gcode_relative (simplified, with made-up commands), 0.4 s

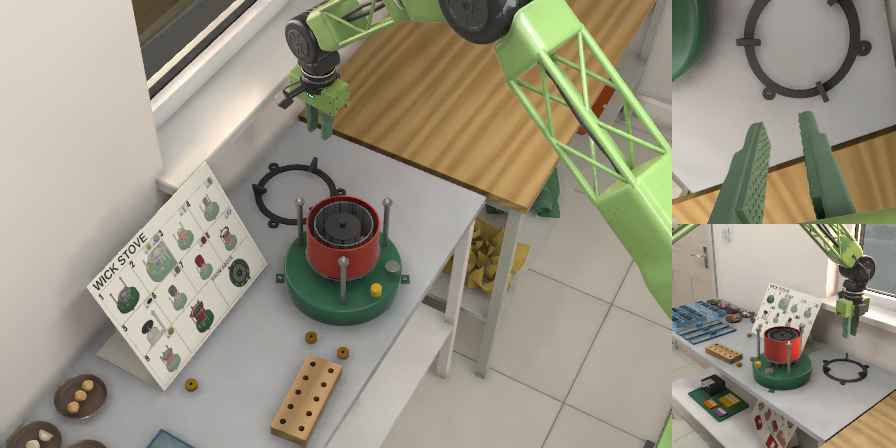R 963 -267 162, -1 0 -100, 99 -15 -1, 25. Base. Camera 246 886 1445, 33 -57 -75, -86 -51 0

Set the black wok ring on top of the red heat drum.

G91 G1 X37.6 Y-36.1 Z-71.0 A0.2 B-0.5 C7.7 S25.0
